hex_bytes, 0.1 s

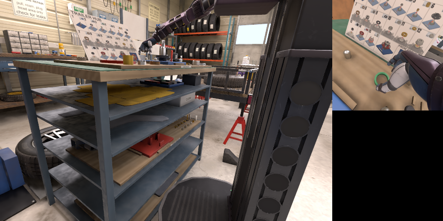R -144 -39 1090, -16 91 -39, -93 0 38, 41, tips 13 3 104, 13 76 105, 5 37 63, -8 34 55, -18 32 50. Base. Camera 891, 2 30 95, 100 -5 0

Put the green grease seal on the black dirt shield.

8008008008008008007EB800800800800800800800800800800800800800800800800800800
